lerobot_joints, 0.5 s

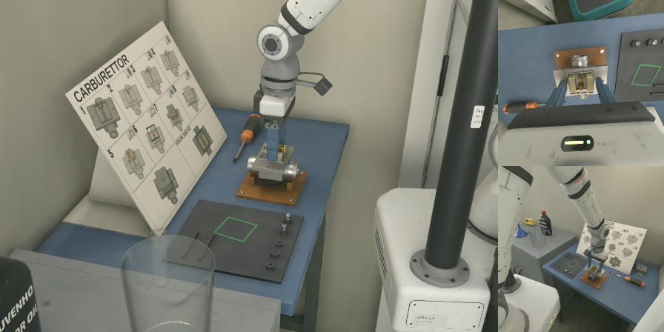R joints -63 24 118 0 38 -14, 266 402 85, 0 0 -100, -97 23 0, 56. Torso joints 520. Base. Camera -892 428 699, 87 2 -49, 3 -100 2
{"j1.pos": -62.9, "j2.pos": 23.6, "j3.pos": 118.4, "j4.pos": -0.1, "j5.pos": 38.3, "j6.pos": -13.9, "grip.pos": 51, "t1.pos": 520.4, "forward.pos": 0.0, "left.pos": 0.0, "turn_left.pos": 0.0}

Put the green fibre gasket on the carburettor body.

{"j1.pos": -65.3, "j2.pos": 20.8, "j3.pos": 117.6, "j4.pos": -0.1, "j5.pos": 41.8, "j6.pos": -10.5, "grip.pos": 51, "t1.pos": 520.4, "forward.pos": 0.0, "left.pos": 0.0, "turn_left.pos": 0.0}
